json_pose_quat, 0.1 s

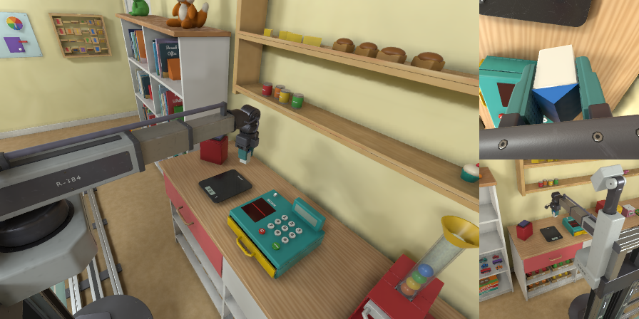R 741 63 928, 0 0 -100, 95 31 0, 34. Base. Camera 206 -560 1457, 52 64 -56, 80 -59 7
{"arm": {"position": [0.741, 0.063, 0.928], "rotation": [0.001, -0.588, -0.809, 0.000], "gripper": 0.034}, "base": [0.000, 0.000, 0.000]}

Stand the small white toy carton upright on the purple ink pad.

{"arm": {"position": [0.741, 0.064, 0.928], "gripper": 0.032}, "base": [0.000, 0.056, 0.000]}
